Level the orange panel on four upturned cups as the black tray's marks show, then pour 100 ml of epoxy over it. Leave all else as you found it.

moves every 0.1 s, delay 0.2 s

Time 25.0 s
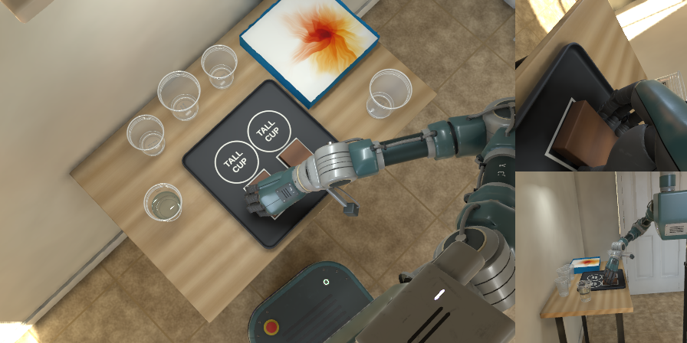C577 R511801304471592528425497434053t515508624i521575625m504576625r487572622l473572609e620738322

R499501499t500501500i500501500m500499500r500500501
R499500499t500499500m500501500r500501500l500501500
R500498499t500499500i500502500m500502500r500502500l500502500
R501491498t500499500i500502500m500503500r500504500l500503500
R502481497502500501500t500498500i500503500m500503500r500504500l500504500
R503469498507500505500t500494500i500511500m500510500r500513500l500513500
R503463501512500511500t500489500i500516500m500515500r500517500l500520498
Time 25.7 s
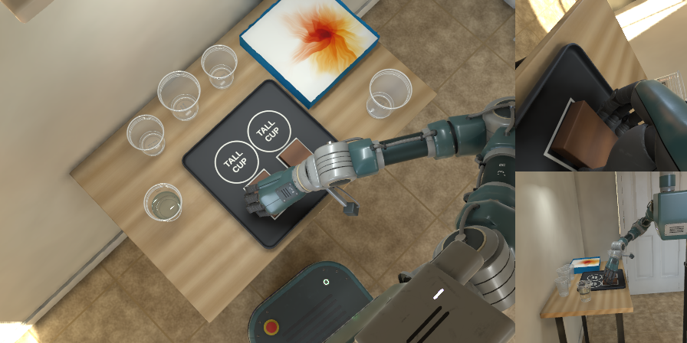C577 R511797304471591529425497434057t515506624i521578625m504579625r487576622l473575609e620737323

R496470511517499518500t500486499i500516500m500518500r500518500l500520495
R487481521518499524500i500511501m500514500r500514500l500513495
R478489531517498528500t500496500i500507500r500510500l500506497
R472494537514497528500i500504500
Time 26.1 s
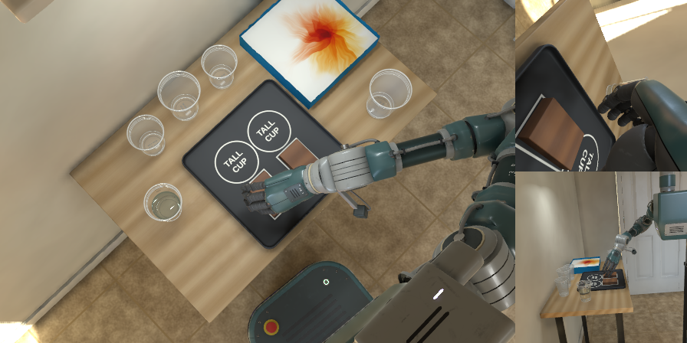C577 R509784309450573546427493432091t515493624i521597626m503599625r487597622l473596606e628734320

R468498542511495522500
R467501545509495515500
R468502544507495507500
R471505540505494500500e463479532
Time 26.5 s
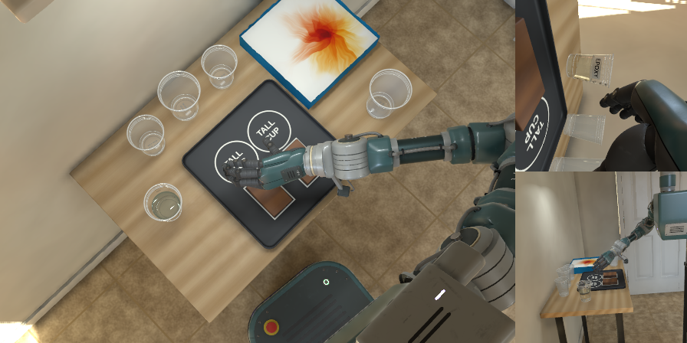C577 R497781324429547553434483427095t515492624i521602626m503602625r487602622l473599605e623738320

R473508535507492494500e458471534
R474515527512489489500e453468532
R478516519514488488500
R486513509512490490500
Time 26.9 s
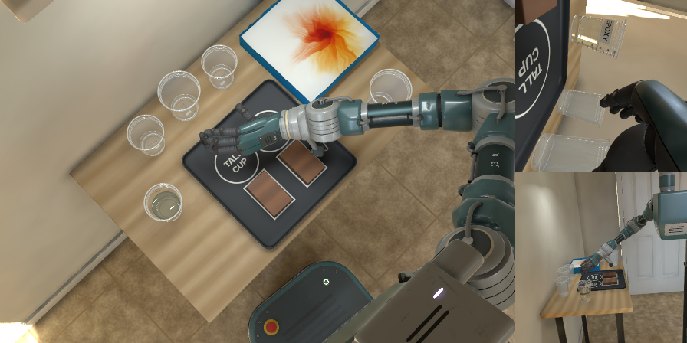C577 R484785340425544549442492419095t515492624i521602626m503602625r487602622l473599605e606728334

R494508501508494494500
R499503498
R500500499501500499500
hold
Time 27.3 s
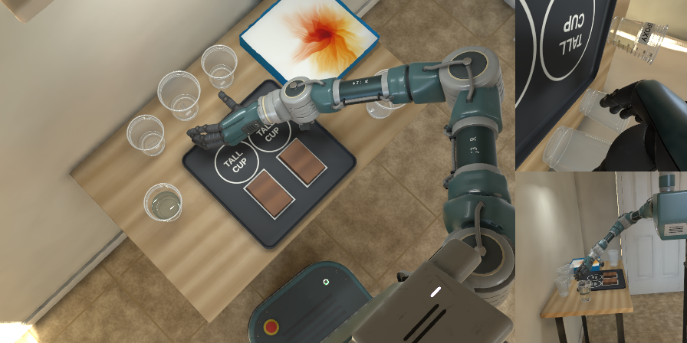C577 R479790344424545546453511412095t515492624i521602626m503602625r487602622l473599605e596721338

hold
R493502502t500504500i500498500m501496500r500497500l499500500
R485506505
R479509507500499500500i500497500m500497500
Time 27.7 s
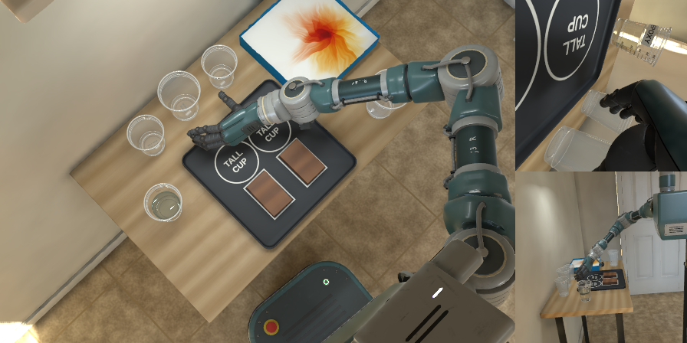C577 R479790344424545547453512412094t515492624i521601626m503602625r487602622l473599605e595721338

R478510509t500509501i500496500m500498500
R479509510t499500500i500499500m499500500
R481509509m500501500
R484508508t500496499m500501500
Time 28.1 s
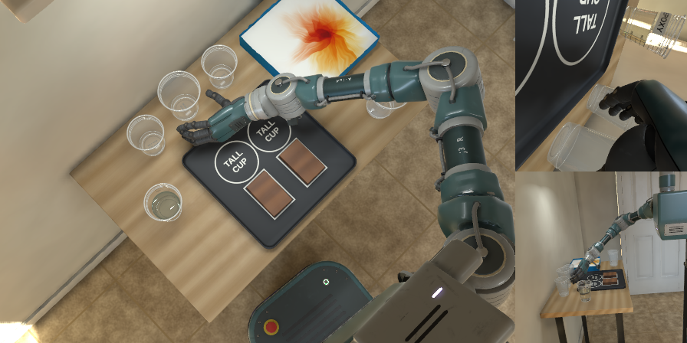C577 R470794348424546546454511412082t515500625i521596626m504598625r487599622l472597606e585724338

R487507507l500502499
R493503504
hold
hold
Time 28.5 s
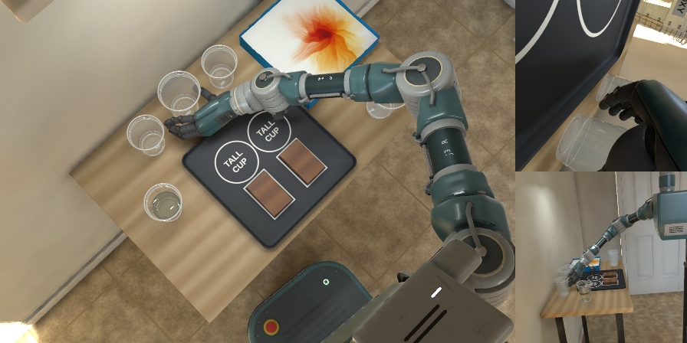C577 R464798352424546546454511412087t515496624i521598626m504598625r487599622l472597606e578727337

hold
Rt500504501i500499500m500497500r500498500l500497501
Rt500506501i500497500m500495500r500496500l500495502
Rt500506500i500497500m500495500r500496500l500495502
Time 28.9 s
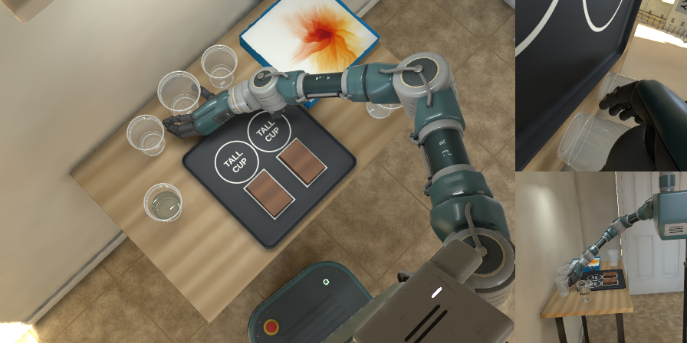C577 R464798352424545546454511412084t515498625i521597626m504597625r487598622l473594607e579727337

Ri500497500m500495500r500496500l499494501
Rt500503500i500497500m500495500r500496500l499496500
Rt500504500m500495500r500496500l500498500
Rt500505500i500497500m500495500r500496500
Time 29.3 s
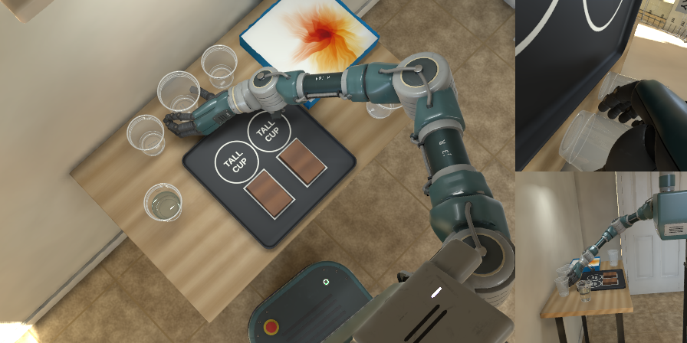C577 R464798352424545546454511412073t515503625i521593626m504590625r487593622l473584611e579727337

Rm500495500r500496500
Rt499504500i500497500m500495500r500496500
Rt499499500i500497500m500495500r500495500l499507498
Rm500499500r500495500
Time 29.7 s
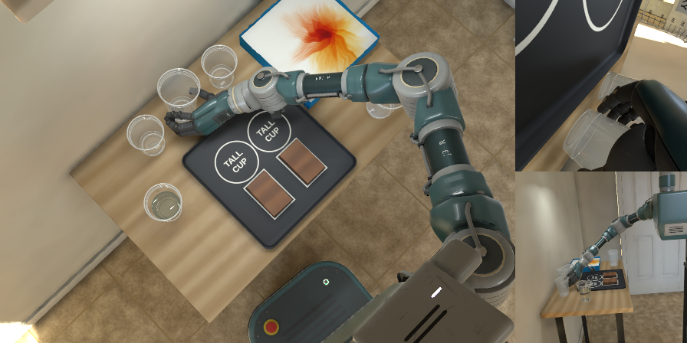C577 R464798352424545546454511412065t515507624i521589626m504585625r487587622l474583611e579727337

Ri500497500r500495500
Ri500497500m500501500r500495500
Ri500497500r500495500
Ri500497500r500495500
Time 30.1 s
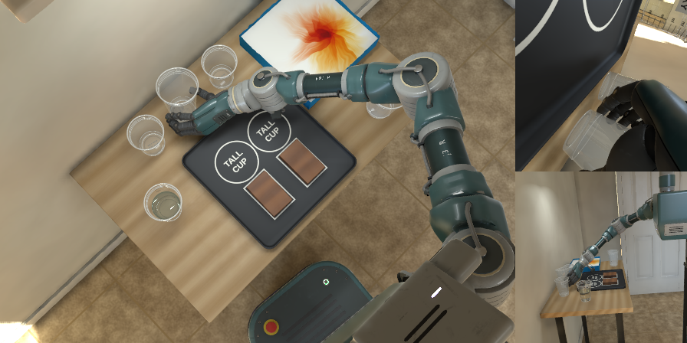C577 R464798352424545546454511412065t515505624i521586626m504584625r487582622l473588610e579727337

Ri500497500r500499500
Ri500497500
Rt500502500i500501500m500499500
R500498499t500506500i500499499
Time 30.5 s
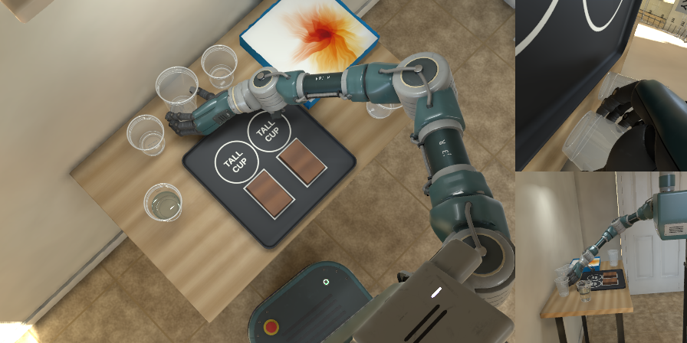C577 R464798352424545546454511412065t515504624i521584626m504585625r487580622l473588610e579727337

R500489499t500505500
R500477498499501501500t500505500i500497500m500498500r500499500
R501463496495503502500i500496500
R503454493489506503500
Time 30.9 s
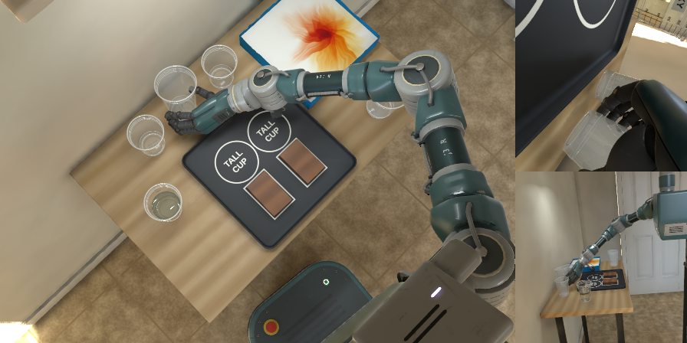C577 R464793352424545546453511412064t515506624i521585625m504583626r487580622l473588609e580724339

R506460490480510505500t500505500
R508474486472513508500r500498499
R510487485468514509500
R510496485467513510500
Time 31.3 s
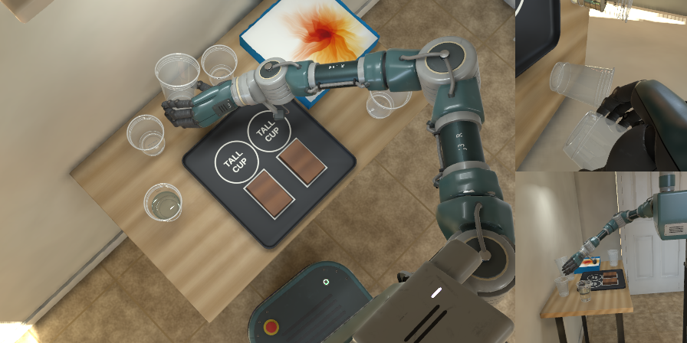C577 R466778348426552543442484420063t515506624i521584625m504583626r487580622l473588609e589719340

R510500485466511511500
R510502485466510511500
R511501486466508510500
R511501486466507509500
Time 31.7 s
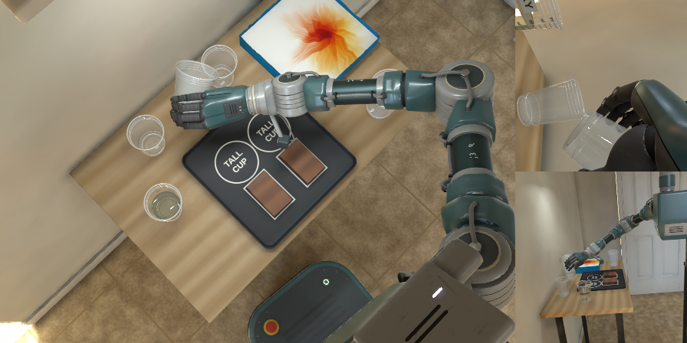C577 R471777341424560524436438455062t515506624i521584625m504583626r487579621l473588609e598733333

R511500486465506509500
R510500486465505508500
R510499487464504507500e509508492
R510499487464504506500e509505494
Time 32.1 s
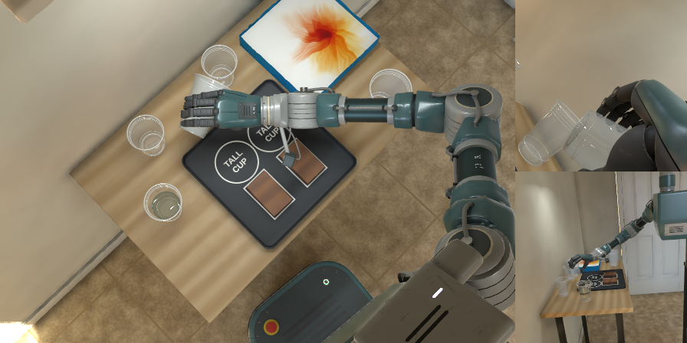C577 R476777335418557499443418498062t515506624i521584625m504583626r487579621l473588609e604741327

R510498487464503505500
R510498487464502504500
R510497488464502503500
R510498488464503502500
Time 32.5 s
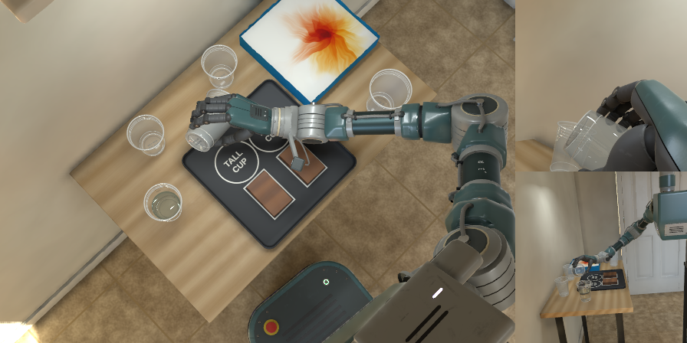C577 R480776330414544475449426544062t515506624i521584625m504583626r487579621l473588609e608743325

R510497487464503502500
R509498486464502503500
R506501485465501503500
R503506484466500501500
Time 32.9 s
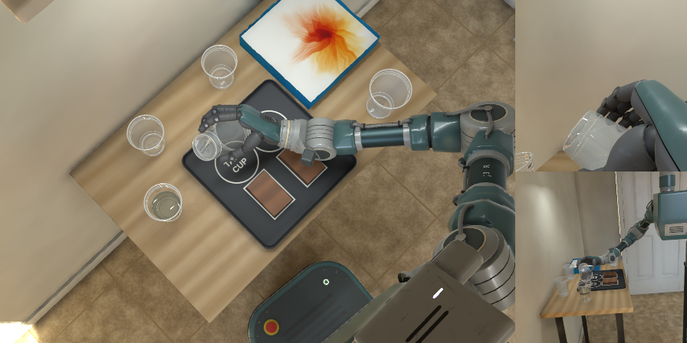C577 R484774324412523459453458577062t515506624i521584625m504583626r487579621l473588609e613745322

R499510485474499500500
R497510488483498499500
R497506492492498499500
hold
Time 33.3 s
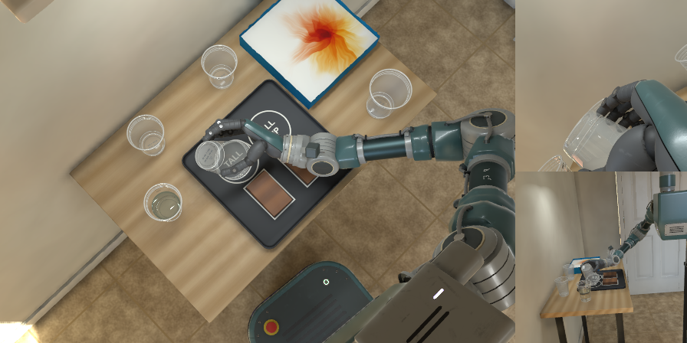C577 R484777319413508452452485586062t515506624i521584625m504583626r487579621l473588609e612747320

hold
hold
R501505500503500501500
R503510502506500503500
R506511503506500503500
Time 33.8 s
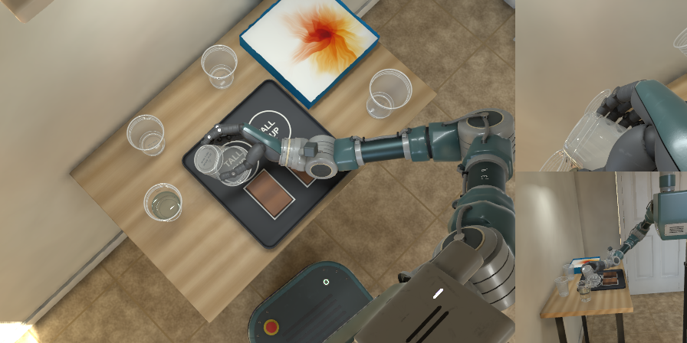C577 R484778319413508451451487586062t515506624i521584625m504583626r487579621l473588609e612747320

R508510504505500502500t497505500m500499499
R511508505
R512507506
R513506506
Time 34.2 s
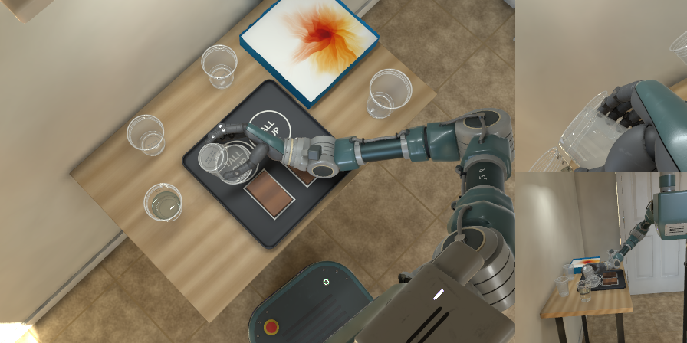C577 R487782321413508452451478585063t519505624i521584625m504582625r487579621l473588609e612747321

R513506506
R512507506
R510506505
R506504502
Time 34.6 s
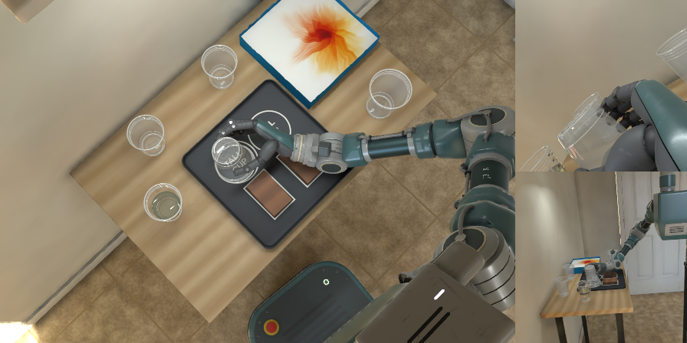C577 R492784324413508452451479585063t518505624i521584625m504582625r487580621l473588609e614744321

Rt495506500i500499500r500499500
hold
hold
Rt498503500m500499500r500499500l500501500
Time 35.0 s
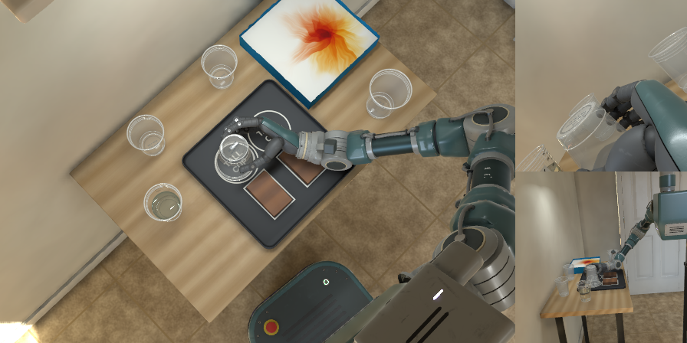C577 R493784324413507452451478585063t517505624i521584625m504583625r487581621l473588609e614744321

R502501500t501500500i500499500m500499500l500500501
Rt501499500i500501500m500501500r500501500l500501500
R501500499t500498500i500502500m500502500r500502500l500502499
R500499498t499498500i500503500m500503500r500503500l500503499
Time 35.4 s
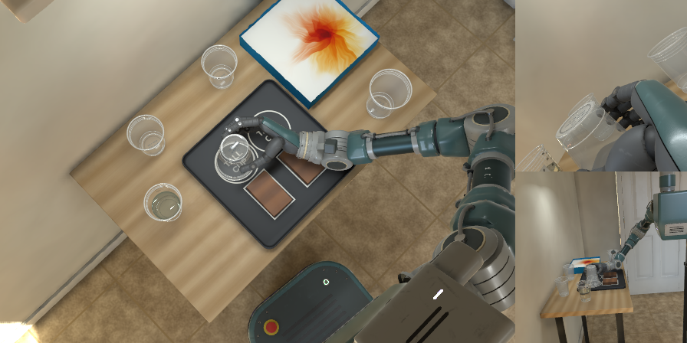C577 R494785325413508452451478585065t518504624i521584625m504583625r487581621l473588609e615744321

R501497499t499497500i500503500m500503500r500503500l500503499
R508491503t499493500i500509500m500510500r500512500l500507497
R515485507502500500500t498492500i500511500m500512500r500514500l499508496
R523479513507501498500t498495500r500511500l499506497e520473506
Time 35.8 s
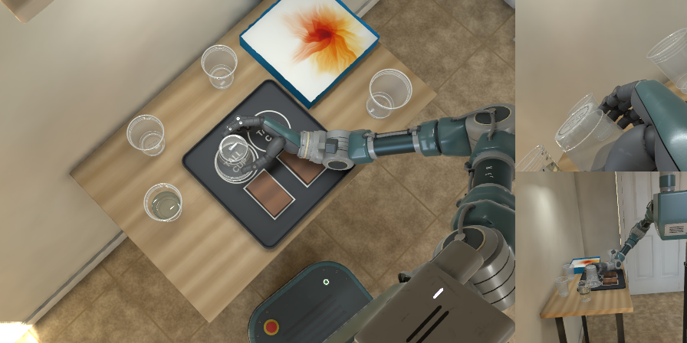C577 R496782326413508452451478585078t517498624i521592625m504591625r487591622l473594607e616742322

R525476517513501496500r500505500l499504498
R516482516522500493500
R502492510531499490500
R494498507535498489500
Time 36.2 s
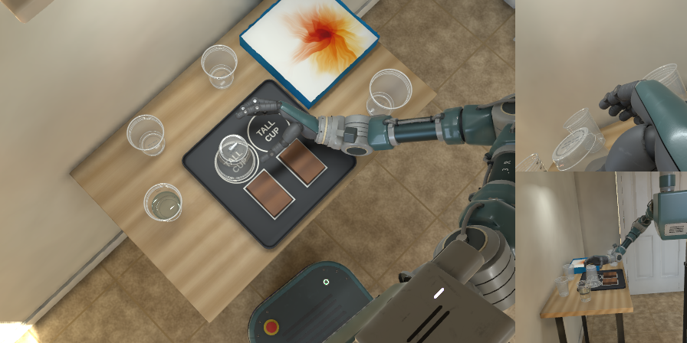C577 R504776333414526457450462578088t515495624i521598625m504598625r487598622l473595607e625731323

R492501506536497489500
R491502505536497490500
R491502504536496490500
R491503504536495489500
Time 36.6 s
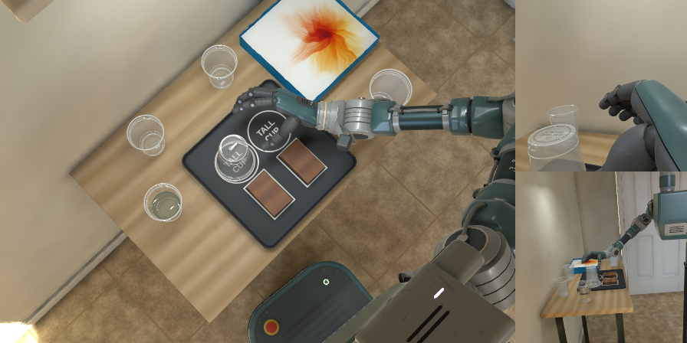C577 R501777336420554473441439552088t515495624i521598625m504598625r487598622l473595607e625730324

R491503506536495489500
R491504506536494490500
R492504507536494490500
R492503508535494489500
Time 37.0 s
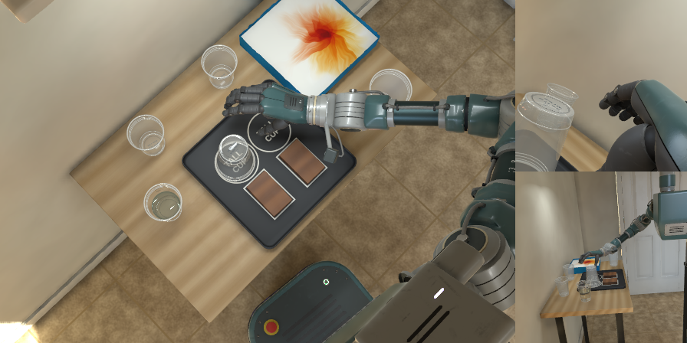C577 R498780341432573506427432506088t515495624i521598625m504598625r487598622l473595607e623732324

R492504509535494489500
R491503512535494489500
R491504514535495488500
R492503517535495487500
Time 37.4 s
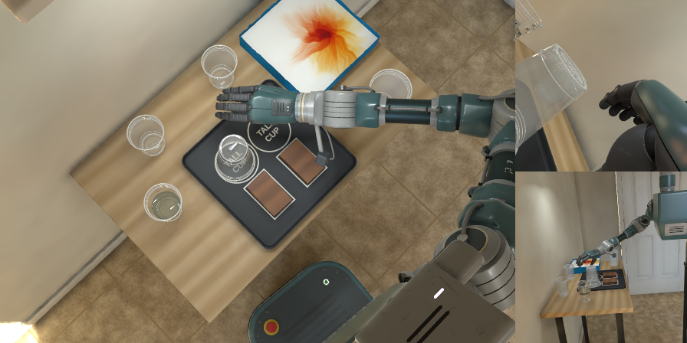C577 R495781346441572535419448473088t515495624i521598625m504598625r487598622l473595607e620734325

R492503518534495486500
R493503521533496485500
R493503522531496484500
R494502519524497487500
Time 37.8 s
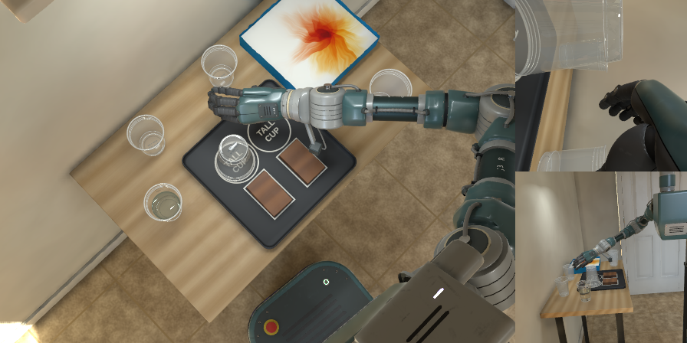C577 R491783357452555568415490448088t515495624i521598625m504598625r487598622l473595607e614734328

R496500514516499491500
R499500506508500495500
R500499501503500498500
hold
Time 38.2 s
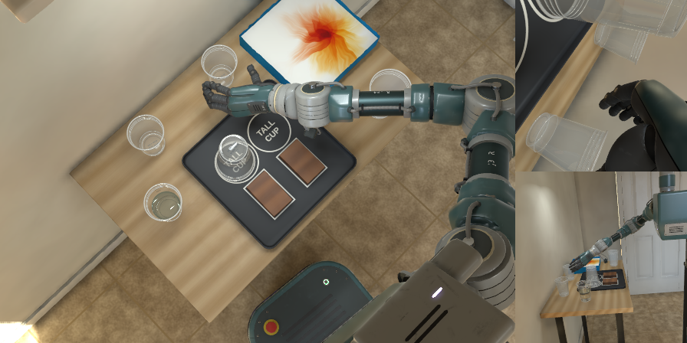C577 R490783363456545578416511447088t515495624i521598625m504598625r487598622l473595607e609733330

hold
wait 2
R496506502t500503500i500499500m500499500r500497500l499501500
R492513506t500512501i499493501m500496500
R489518509t500501500i500497500m500497500r500499500
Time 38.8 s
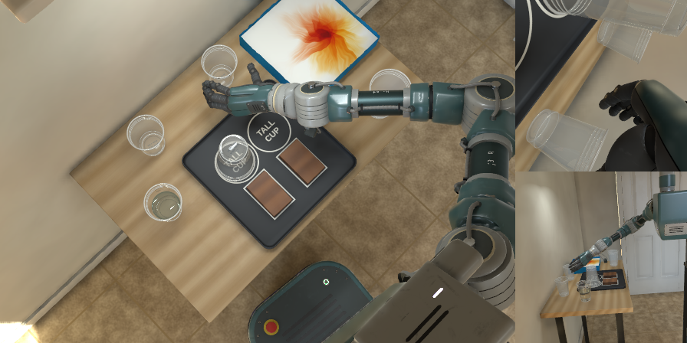C577 R490783363456545578416512447088t515495624i521598625m504598625r487598622l473595607e608733331

R489519511t500508501i500495501m500496501r500499500
R491520511t500497499i500501499m500500501
R493519510i500501500
R494516508m500501500
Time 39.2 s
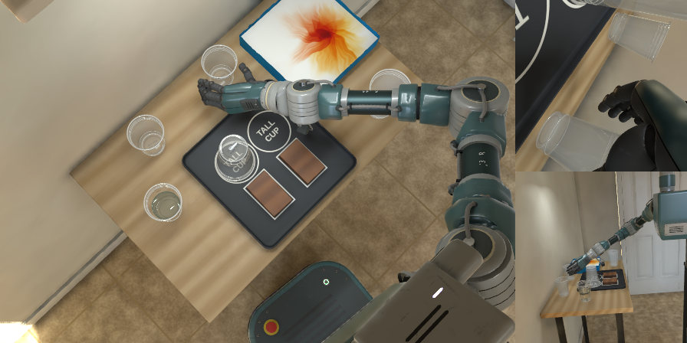C577 R485792368457545578416511447075t515503625i521592626m504594626r487596622l472596607e602737330

R495512507
R497507503
hold
hold
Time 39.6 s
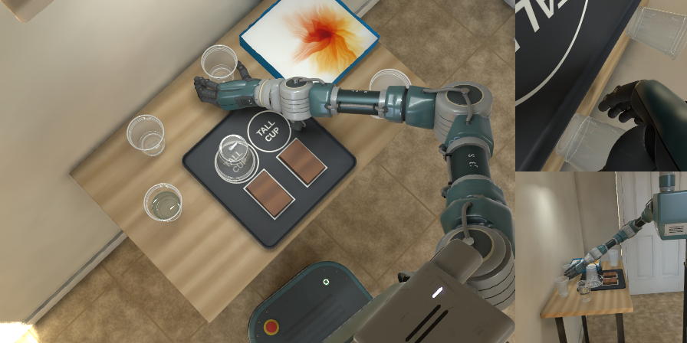C577 R483798371456545578416512447080t515499624i521594626m504594626r487595622l472596607e598740330

hold
R500499499t500504501i500498500m500498500r500497500l500498501
Rt500506500i500496500m500496500r500495500l500496502
Rm500496500
Rt500504500i500496500m500495500r500495500l501496501
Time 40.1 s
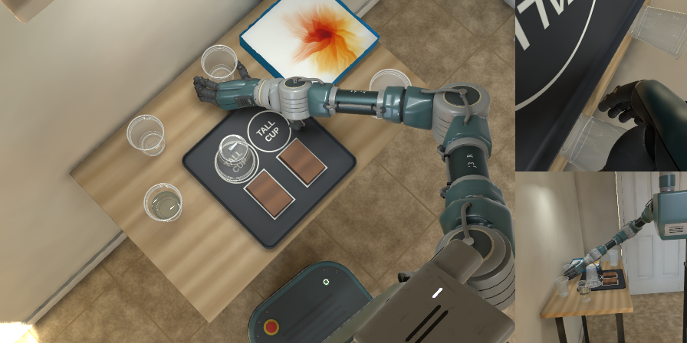C577 R483798371456545578416511447075t515502625i521592626m504593626r487593622l472594608e598740330

Rt500505500i500496500m500495500r500495500l501495501
Rt500505500i500496500m500495500r500495500l500493501
Ri500496500m500495500r500495500l500494500
Rt500504500i500496500m500495500r500495500l500495500
